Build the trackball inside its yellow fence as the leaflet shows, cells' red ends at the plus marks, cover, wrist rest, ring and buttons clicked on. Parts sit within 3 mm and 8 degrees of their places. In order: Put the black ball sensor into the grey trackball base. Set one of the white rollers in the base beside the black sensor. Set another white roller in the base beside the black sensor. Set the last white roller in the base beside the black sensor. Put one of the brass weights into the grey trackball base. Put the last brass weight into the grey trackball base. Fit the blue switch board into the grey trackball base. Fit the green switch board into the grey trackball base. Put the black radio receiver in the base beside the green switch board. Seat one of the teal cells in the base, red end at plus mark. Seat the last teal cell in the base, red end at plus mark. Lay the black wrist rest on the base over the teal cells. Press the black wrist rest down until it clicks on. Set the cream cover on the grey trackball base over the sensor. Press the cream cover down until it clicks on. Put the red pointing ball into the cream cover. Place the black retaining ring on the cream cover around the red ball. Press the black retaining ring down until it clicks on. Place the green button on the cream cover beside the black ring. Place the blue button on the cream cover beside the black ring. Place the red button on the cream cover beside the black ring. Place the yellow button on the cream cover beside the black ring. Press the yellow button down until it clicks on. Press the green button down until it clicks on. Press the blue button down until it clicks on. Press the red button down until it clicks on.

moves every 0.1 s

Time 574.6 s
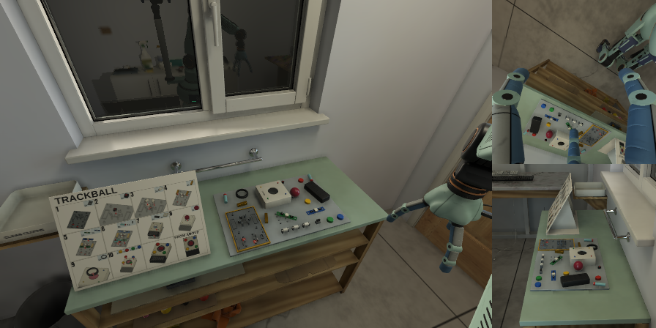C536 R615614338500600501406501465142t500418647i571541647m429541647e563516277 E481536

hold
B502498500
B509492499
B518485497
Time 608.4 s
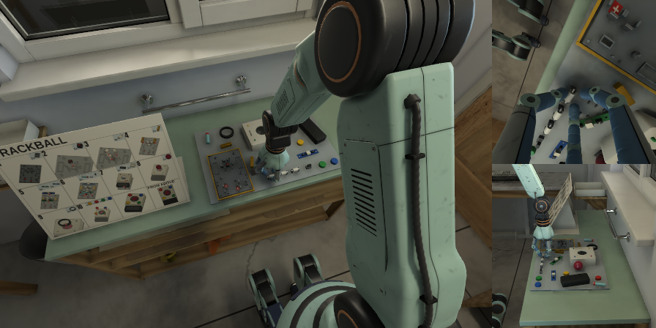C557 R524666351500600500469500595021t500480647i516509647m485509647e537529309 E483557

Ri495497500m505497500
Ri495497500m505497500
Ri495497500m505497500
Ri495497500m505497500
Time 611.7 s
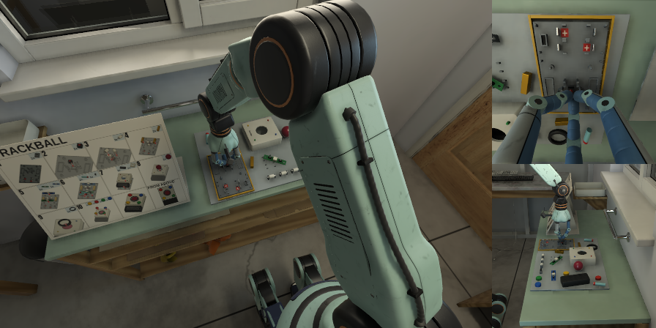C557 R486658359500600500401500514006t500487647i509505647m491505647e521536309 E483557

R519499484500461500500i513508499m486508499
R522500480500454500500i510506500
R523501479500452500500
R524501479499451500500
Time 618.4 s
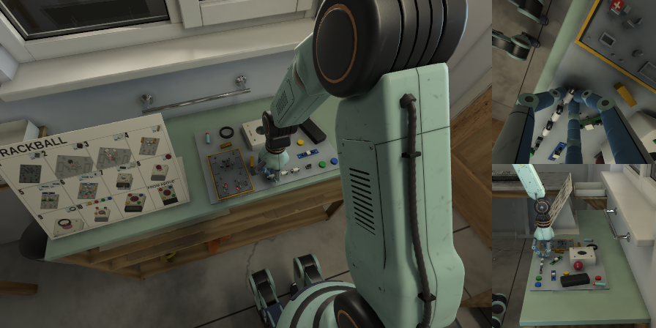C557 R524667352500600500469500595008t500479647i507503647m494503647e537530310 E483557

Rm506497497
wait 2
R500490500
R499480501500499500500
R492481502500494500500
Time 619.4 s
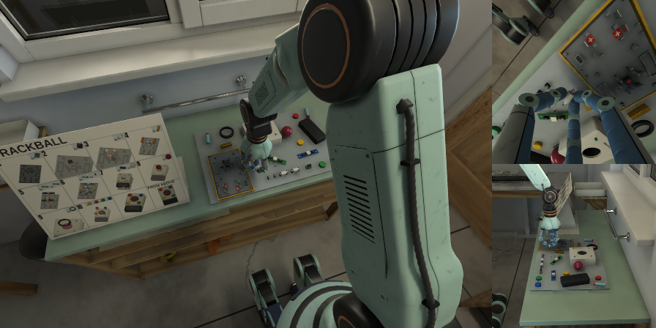C557 R507659356500600500435500576008t500479647i507503647m494503647e533528306 E483557

R441498514500461500500
R444499513500462500500
R448501512500465501500
R462503509500474501500
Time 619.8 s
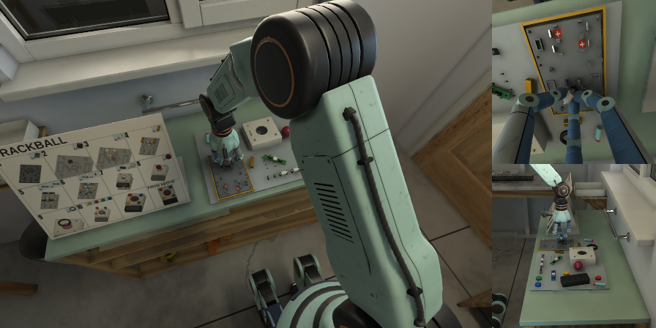C557 R486659360501600500407501536008t500479647i507503647m494503647e521536309 E483557

R477505505500484501500
R490505502500493501500
R497504501
hold
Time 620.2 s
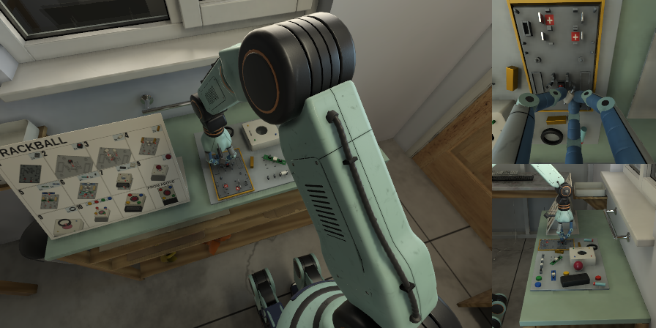C557 R479661361500600500402500521008t500479647i507503647m494503647e518540310 E483557

hold
hold
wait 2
R500502499500497500500
R500503498500494500500
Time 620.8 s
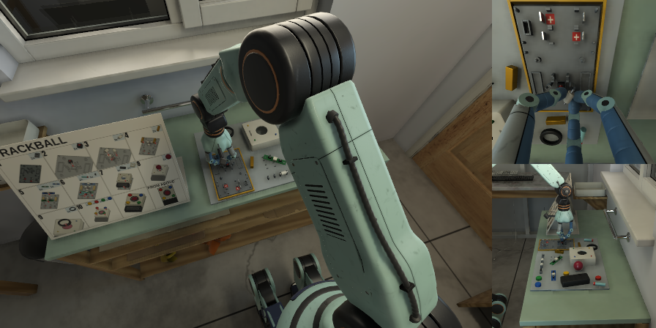C557 R480661361500600500402500518008t500479647i507503647m494503647e518540310 E483557

R500504498
R500505499
R500506500
R500505500
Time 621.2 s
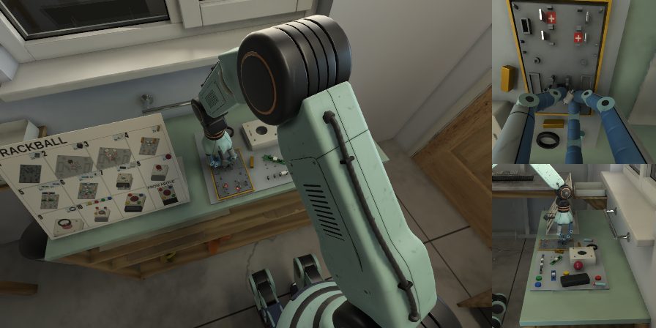C557 R480663361500600500401500516008t500479647i507503647m494503647e517541311 E483557

hold
hold
Rt500504498i496498497m505497497
R500501500t500501499i499499499m502499499
Rt500499500i501501500m499501500
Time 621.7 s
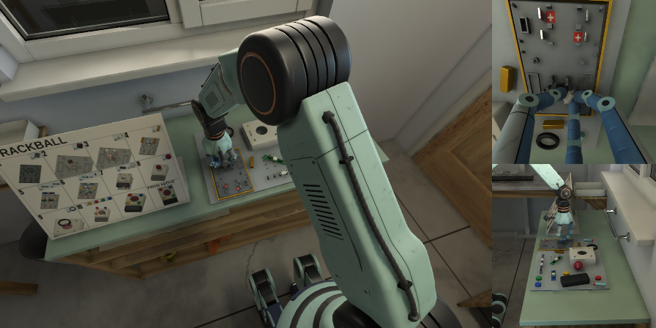C557 R480664361500600500401500516008t500479647i507504646m494504647e517541311 E483557

Rt500497500i503502500m497502500
Rt500495500i504502500m495502500
Rt500491500i511506500m487507499
Rt500491501m488506500
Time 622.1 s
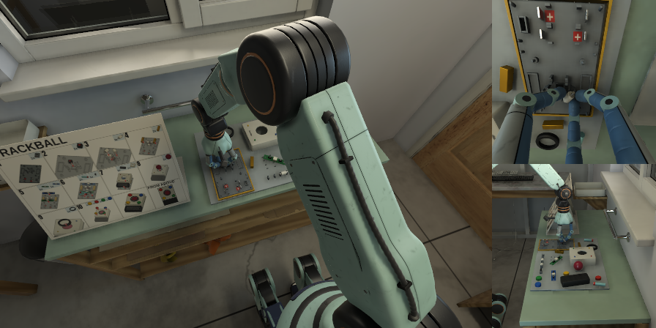C557 R479664361500600500401500516017t500476646i511506646m489506647e517541311 E483557

Rt500491501m492505500
R501500500t500493501
R500494500t500503500
R500488500t500508500
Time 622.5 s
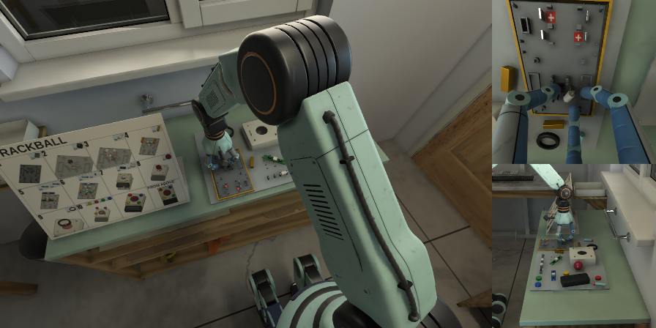C557 R480663361500600500401500516034t500468647i519511647m481511647e517540311 E483557

R500491500t500510500
hold
hold
R500500500
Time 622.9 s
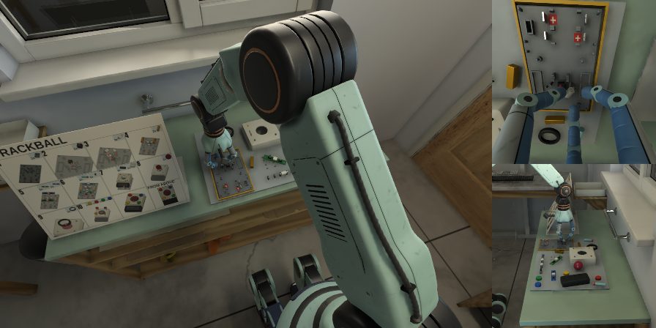C557 R480660361500600500401500516028t500478647i519511647m481511647e518539310 E483557

R500499500500497500500
R502499499500486500500
R504499498500475500500
R505500498500470500500
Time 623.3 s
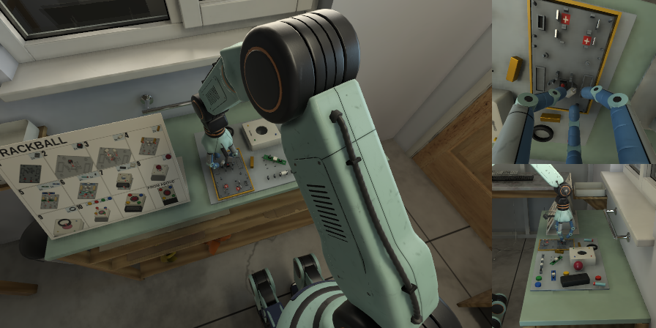C557 R481660360500600500400500496028t500478647i519511647m481511647e518538310 E483557

R504501499500470500500
R502502500500481500500
R501504501
R501503502
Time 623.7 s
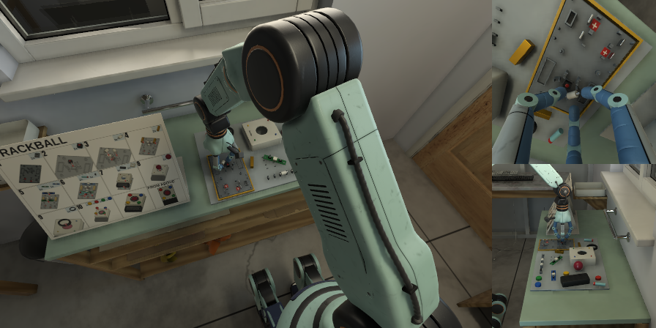C557 R482661360500600500405500468028t500478647i519511647m481511647e519538310 E483557

R501501503
R501500503
R500500503
R500500502
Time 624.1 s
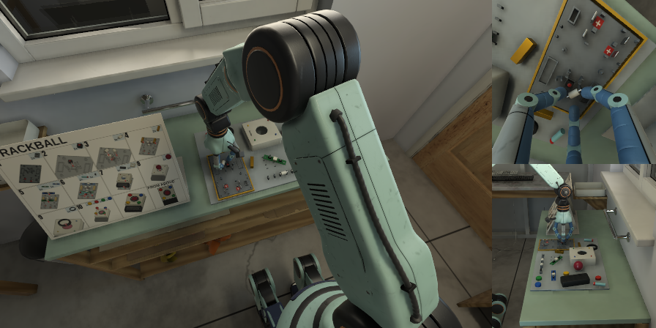C557 R482661361500600500405500468028t500478647i519511647m481511647e519539311 E483557

R501500502
R500499501
R500498499
R499496498
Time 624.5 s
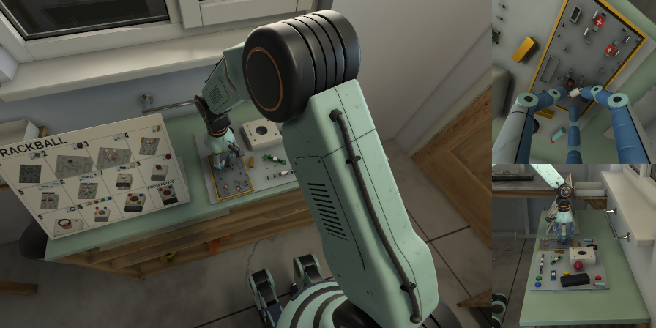C557 R482661362500600500405500468028t500478647i519511647m481511647e519539310 E483557

R499496498
R500498498
hold
hold
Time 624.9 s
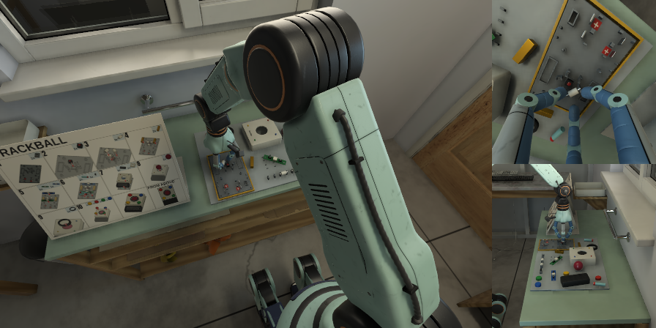C557 R482660361500600500405500468028t500478647i519511647m481511647e519538310 E483557

hold
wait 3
R507497499500506500500t500498500i502501500m498501500
R517496498500514500500
R531496497500526500500
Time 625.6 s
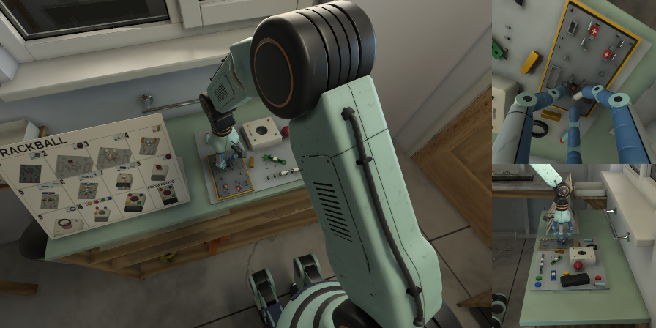C557 R487659361500600500401500483031t500476647i520511647m480512647e521536309 E483557

R543498495500537500500
R550499493500543500500
R554501492500546499500
R554502493500546499500
